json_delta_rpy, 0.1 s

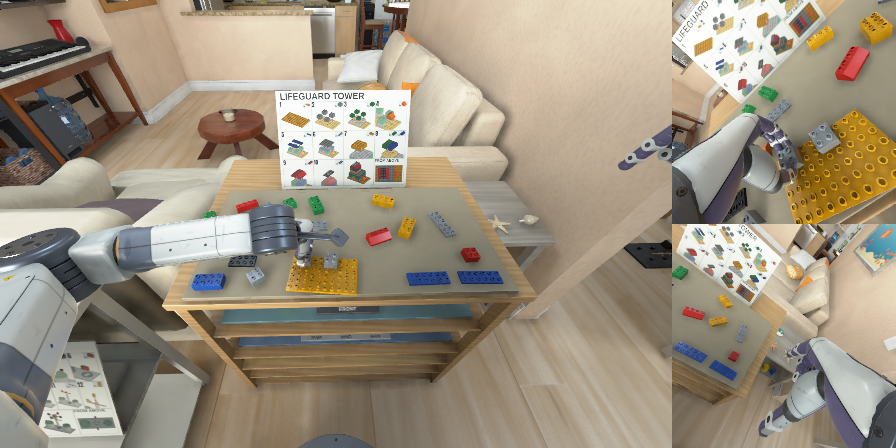R 391 -420 328, 0 0 -100, 100 0 0, 72, tips 15 -12 123, 15 105 124, 6 44 74, -10 40 66, -21 39 60. L 504 77 43, 0 2 -100, -100 8 0, 27, tips 15 -26 124, 24 -68 125, 6 -68 125, -10 -42 58, -22 -41 52. Base. Head 0 45. Camera 131 0 521, 71 0 -71, 0 -100 0

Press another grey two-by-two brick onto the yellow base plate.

{"left": {"position": {"x": 0.0, "y": -0.1, "z": -3.8}, "grip": 0.11, "thumb": {"thumb_x": 0.5, "thumb_y": -3.4, "thumb_z": -1.7}, "index": {"index_x": -0.4, "index_y": 2.1, "index_z": -0.5}, "middle": {"middle_x": -0.1, "middle_y": 1.2, "middle_z": -0.5}, "ring": {"ring_x": 0.2, "ring_y": -1.1, "ring_z": -0.4}, "little": {"little_x": -0.4, "little_y": -0.8, "little_z": -1.1}}}
